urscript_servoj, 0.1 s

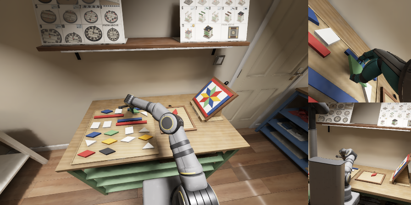R joints -2 62 51 56 -76 55 58, 647 242 59, 0 0 -100, 100 -3 0, 36, tips 13 14 104, 20 62 105, 5 62 105. Torso joints 513. Base. Camera 25 149 645, 76 -10 -64, -12 -99 0
servoj([-0.0410, 1.0902, 0.8926, 0.9766, -1.3333, 0.9570, 1.0146])
rq_move(142)
set_thumb([0.013, 0.014, 0.104])
set_index([0.020, 0.062, 0.105])
set_middle([0.005, 0.062, 0.105])
set_torso([0.513])
set_base([0.000, 0.000, 0.0000])

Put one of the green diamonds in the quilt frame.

servoj([0.1110, 0.9863, 0.8668, 1.1618, -1.3435, 0.9585, 1.1839])
rq_move(192)
set_thumb([0.014, 0.025, 0.104])
set_index([0.020, 0.057, 0.105])
set_middle([0.005, 0.058, 0.104])
set_base([0.000, 0.000, 0.0004])
